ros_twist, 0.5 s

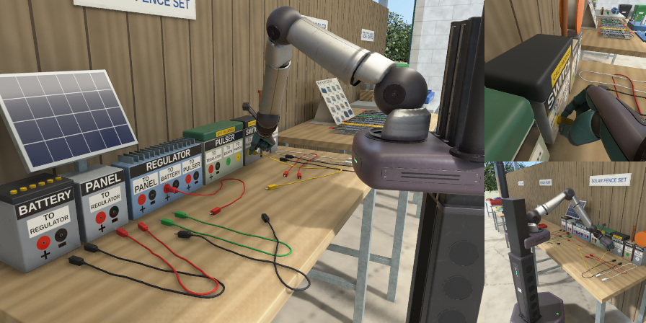R 489 -484 58, 53 -21 -82, -36 -93 1, 0, tips 11 38 123, 15 60 125, 6 45 63, -10 43 56, -22 42 51. Base. Camera 254 940 425, 18 -94 -27, -98 -19 0

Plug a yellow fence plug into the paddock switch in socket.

twist: {linear: {x: -0.039, y: 0.009, z: 0.018}, angular: {x: 0.00, y: 0.00, z: 0.00}}
gripper: {position: 0.010}
thumb: {thumb_x: -0.019, thumb_y: -0.060, thumb_z: 0.017}
index: {index_x: -0.012, index_y: 0.061, index_z: 0.020}
middle: {middle_x: 0.000, middle_y: -0.001, middle_z: 0.005}
ring: {ring_x: 0.000, ring_y: -0.002, ring_z: 0.004}
little: {little_x: 0.000, little_y: 0.000, little_z: 0.000}
cmd_vel: {linear: {x: 0.001, y: 0.000}, angular: {z: 0.004}}
